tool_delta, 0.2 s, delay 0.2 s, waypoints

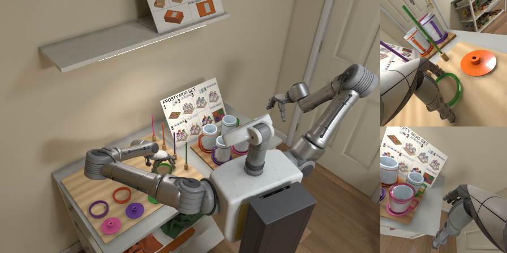R 470 1050 1361, 0 100 0, -42 0 91, 104, tips 9 -10 133, 25 112 135, 7 113 135, -11 113 131. L -136 1294 1172, 1 100 0, -87 1 -50, 104, tips 9 10 133, 25 -113 135, 7 -112 135, -11 -44 71. Base. Camera 1320, 0 64 76, 100 -1 0

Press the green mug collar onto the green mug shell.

R500500500 L500499500500500500479t503486501i501512501m500511500r500500500 B500499500
